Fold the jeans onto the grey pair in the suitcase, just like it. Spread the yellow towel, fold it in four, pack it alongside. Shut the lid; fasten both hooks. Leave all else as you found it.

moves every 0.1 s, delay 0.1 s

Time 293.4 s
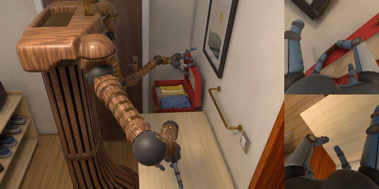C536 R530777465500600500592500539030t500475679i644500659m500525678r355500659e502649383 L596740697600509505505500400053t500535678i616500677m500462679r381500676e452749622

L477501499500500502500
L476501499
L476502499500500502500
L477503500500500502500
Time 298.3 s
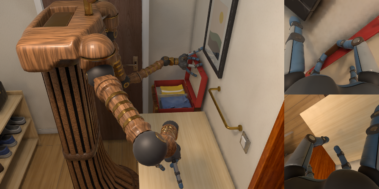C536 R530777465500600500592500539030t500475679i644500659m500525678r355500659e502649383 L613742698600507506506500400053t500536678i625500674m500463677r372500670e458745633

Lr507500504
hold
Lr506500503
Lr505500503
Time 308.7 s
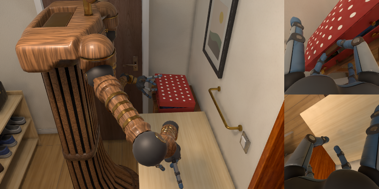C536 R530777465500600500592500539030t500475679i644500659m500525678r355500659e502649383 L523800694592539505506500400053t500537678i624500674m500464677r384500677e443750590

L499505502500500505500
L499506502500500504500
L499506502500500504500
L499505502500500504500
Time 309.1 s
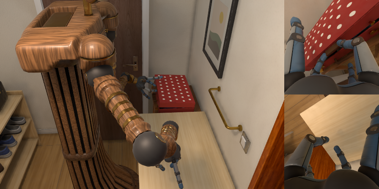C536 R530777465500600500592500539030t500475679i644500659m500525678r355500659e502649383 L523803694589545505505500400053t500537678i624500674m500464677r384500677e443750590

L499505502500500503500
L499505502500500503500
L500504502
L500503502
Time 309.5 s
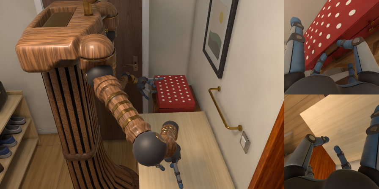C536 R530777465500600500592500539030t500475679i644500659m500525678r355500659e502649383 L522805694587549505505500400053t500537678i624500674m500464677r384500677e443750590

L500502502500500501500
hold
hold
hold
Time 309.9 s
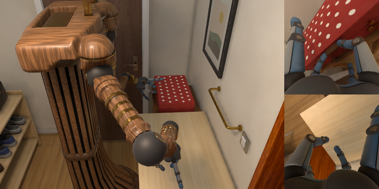C536 R530777465500600500592500539030t500475679i644500659m500525678r355500659e502649383 L522806694586550505505500400053t500537678i624500674m500464677r384500677e443750590

L500501502
hold
L500501502
hold
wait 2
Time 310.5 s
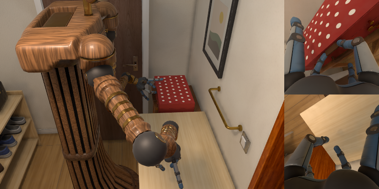C536 R530777465500600500592500539030t500475679i644500659m500525678r355500659e502649383 L522807693586550505505500400053t500537678i623500674m500464677r384500677e443750591

hold
L499500501
hold
hold
hold
L499500501
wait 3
Lt500484493i504500498m501519492
Lt500495498i501500499m500506498
Lt500501500i500500499m500499500
Lt500501500i499500501m500499500
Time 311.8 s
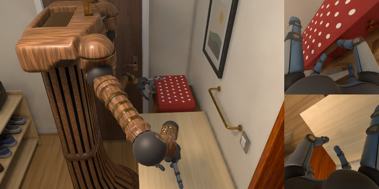C536 R530777465500600500592500539030t500475679i644500659m500525678r355500659e502649383 L522807694586550505505500400055t500538678i624500674m500463678r384500677e443750590

Lt500501500m500498500
Lt500502500i501500500m500498500
Lt500504500i502500499m500496500r495500497
Li503500498
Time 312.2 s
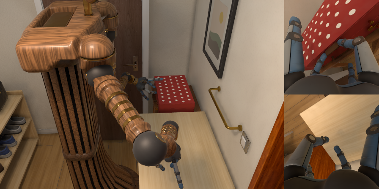C536 R530777465500600500592500539030t500475679i644500659m500525678r355500659e502649383 L522807694586550505505500400060t500541679i625500674m500461678r384500677e443750590

Li508500494m500497500r487500493
Lt500501500i508500495m500497501r485500491
Lt500501500i514500489r484500490
Li511500492r486500490
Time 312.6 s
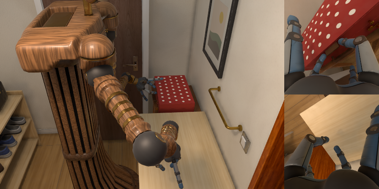C536 R530777465500600500592500539030t500475679i644500659m500525678r355500659e502649383 L522807694586551505505500400067t500544679i630500670m500457678r370500669e443750590

Li509500493r489500492
Li508500493r492500494
Li506500495r495500496
L496500501
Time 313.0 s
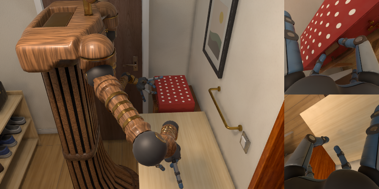C536 R530777465500600500592500539030t500475679i644500659m500525678r355500659e502649383 L522807694586551505505500400068t500544679i641500662m500456679r355500659e443750590

L493500501
L489499500i503500497r498500498
L485498500
L484497500i502500498
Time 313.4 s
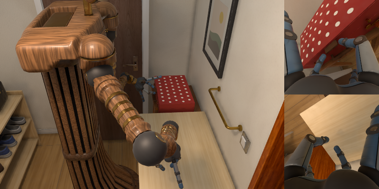C536 R530777465500600500592500539030t500475679i644500659m500525678r355500659e502649383 L519807693586551505505500400068t500544679i644500660m500456679r356500660e443750590

L486497500i504500496
L492499500
L497500501
hold
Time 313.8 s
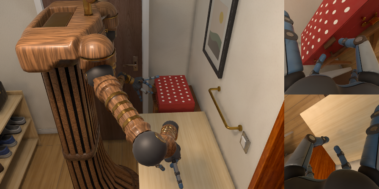C536 R530777465500600500592500539030t500475679i644500659m500525678r355500659e502649383 L514806693586550505505500400068t500544679i643500660m500456679r356500660e443750589

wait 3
L499500501
L499501501
hold
L499500501
hold
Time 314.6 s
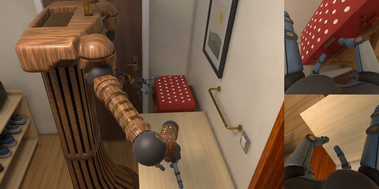C536 R530777465500600500592500539030t500475679i644500659m500525678r355500659e502649383 L514806693586550505505500400068t500544679i643500660m500456679r356500660e443750589

Li503500497m500501500r498500498
L499500498t500494500m500506500
L498500493t500489500m500512500
L498501486t500488500m500512500
L498502480t500488500m500513500
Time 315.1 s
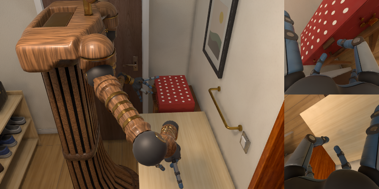C536 R530777465500600500592500539030t500475679i644500659m500525678r355500659e502649383 L514806691586551505505500400053t500536679i642500661m500463679r357500660e443750588

L498503478t500498499i503500497m500504498
L498505478t500491496i501500499m500515494r500500499
L498505478500501499500t500496500i504500496m500504500r497500497
L498506478t500498502m500501502e502496481
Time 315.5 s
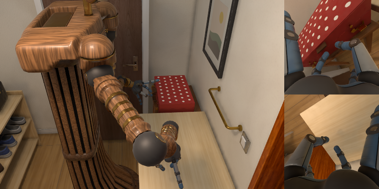C536 R530777465500600500592500539030t500475679i644500659m500525678r355500659e502649383 L513808681586551505505500400030t500526677i641500662m500476676r359500662e442749579

L499508478t500500502m500497503e503495482
L499509479t500495497i503500497m500509496r497500497e501495483
L499510480t500487493i499500501m500519490r501500501e500495484
L499512481t500500501i505500496m500498501r495500496
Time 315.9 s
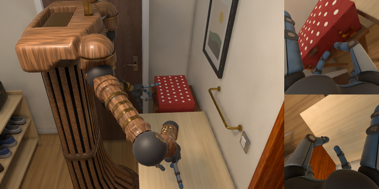C536 R530777465500600500592500539030t500475679i644500659m500525678r355500659e502649383 L513811671586550504505500400023t500523677i641500662m500480677r359500662e443746571

L499514483i505500496r495500496
L499515484t500507504i505500496r495500496
L499516484i503500497
L499518486
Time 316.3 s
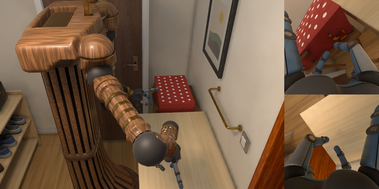C536 R530777465500600500592500539030t500475679i644500659m500525678r355500659e502649383 L513817663587550504505500400029t500524679i645500659m500476679r355500659e442745565

L500520488i502500498r498500498
L501520490i504500496
L503519493i504500496
L507517495e504501502
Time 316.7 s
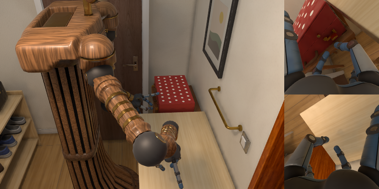C536 R530777465500600500592500539030t500475679i644500659m500525678r355500659e502649383 L514826658587550504505500400030t500525679i643500660m500475679r356500659e442744563

L511512498
L515505500i504500496
L515501501
L511499501
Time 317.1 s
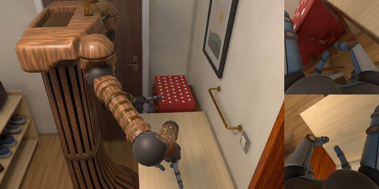C536 R530777465500600500592500539030t500475679i644500659m500525678r355500659e502649383 L520830657587550504505500400030t500525679i643500660m500475679r356500659e443745565

L505499501
hold
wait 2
L499499501
L500498501
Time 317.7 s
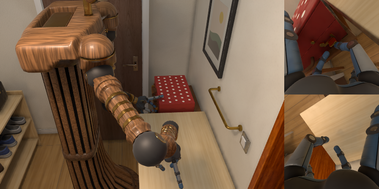C536 R530777465500600500592500539030t500475679i644500659m500525678r355500659e502649383 L522830657586550504505500400030t500525679i643500660m500475679r356500659e443745565

L500497501
L500495501
L499495500
L499495499
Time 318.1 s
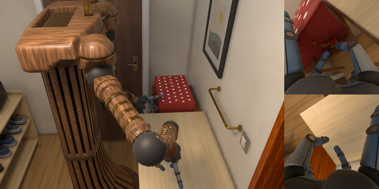C536 R530777465500600500592500539030t500475679i644500659m500525678r355500659e502649383 L522829657586550504505500400030t500525679i643500660m500475679r356500659e443745565

L500495498
L500495498
L499495498
L499495498
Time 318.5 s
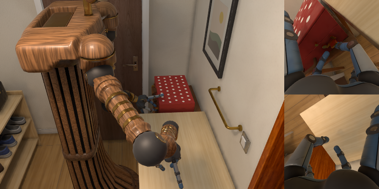C536 R530777465500600500592500539030t500475679i644500659m500525678r355500659e502649383 L522827656586550504505500400030t500525679i643500660m500475679r356500659e443744563

L499494499
L499494500
L499495500
L499495500
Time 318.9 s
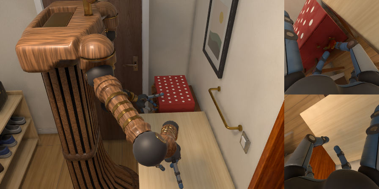C536 R530777465500600500592500539030t500475679i644500659m500525678r355500659e502649383 L522824655586550504505500400030t500525679i643500660m500475679r356500659e443743561

L499494501
L500494501
L500494501
L499494501e503499498
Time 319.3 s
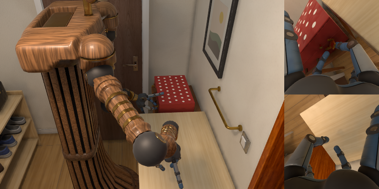C536 R530777465500600500592500539030t500475679i644500659m500525678r355500659e502649383 L522822655586550504505500400030t500525679i643500660m500475679r356500659e442743560

L499494501
L499494502
L499495503t500499500
L499495503
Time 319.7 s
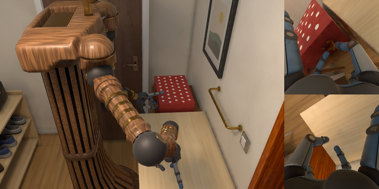C536 R530777465500600500592500539030t500475679i644500659m500525678r355500659e502649383 L522819655586550504505500400030t500525679i643500660m500475679r356500659e443743559

L499494503
L499494504
L499495504
L499495504
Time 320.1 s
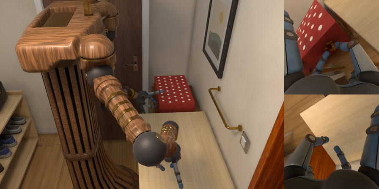C536 R530777465500600500592500539030t500475679i644500659m500525678r355500659e502649383 L522817656586550504505500400030t500525679i643500660m500475679r356500659e443743559

L499496504t500498499
L499496504
L499496504
L498496505
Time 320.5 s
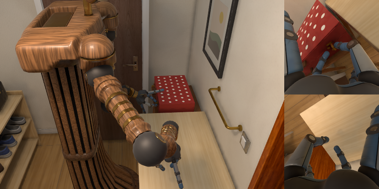C536 R530777465500600500592500539030t500475679i644500659m500525678r355500659e502649383 L522815658586550504505500400030t500525679i643500660m500475679r356500659e443743560

L498497504
L499499503
hold
hold
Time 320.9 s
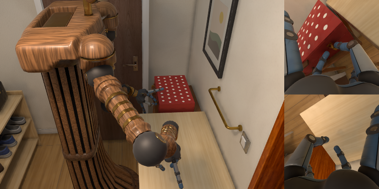C536 R530777465500600500592500539030t500475679i644500659m500525678r355500659e502649383 L522814659586550504505500400030t500525679i643500660m500475679r356500659e442743561

L499499502t500498499
hold
L499500502
L499500502
hold
L499500502
Lt500497498
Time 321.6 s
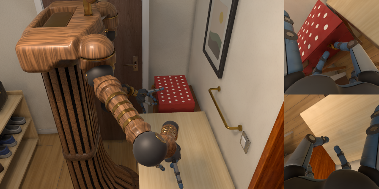C536 R530777465500600500592500539030t500475679i644500659m500525678r355500659e502649383 L522814659587550504504500400031t500526679i643500660m500475679r356500659e442743561

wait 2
L496499500t500502499m500495500
L492498499t500503499
L488498498t500503499
L486498498t500502500
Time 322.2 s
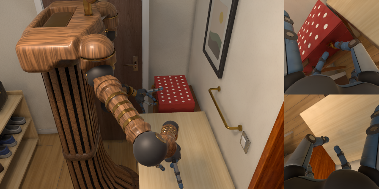C536 R530777465500600500592500539030t500475679i644500659m500525678r355500659e502649383 L520813659586550504505500400037t500528678i643500660m500471679r356500659e442743560

L485497502t500501501
L486498508t500501501e503502504
L488499512
L490500514
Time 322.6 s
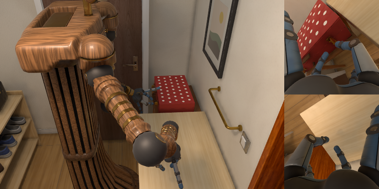C536 R530777465500600500592500539030t500475679i644500659m500525678r355500659e502649383 L514812660587550504505500400039t500530679i643500660m500470679r356500659e442743560

L493500513
L494500513
L496500510
L497500506
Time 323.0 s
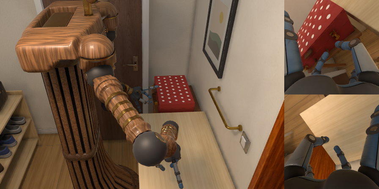C536 R530777465500600500592500539030t500475679i644500659m500525678r355500659e502649383 L511812666587550504505500400039t500530679i643500660m500470679r356500659e442745565

L498500504
hold
hold
hold
L498500508
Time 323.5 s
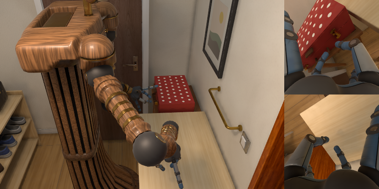C536 R530777465500600500592500539030t500475679i644500659m500525678r355500659e502649383 L511812667587550504505500400039t500530679i643500660m500470679r356500659e442745566

L497500517500499500500
L496500526500498500500
L495501532500498500500
L495502535500498500500
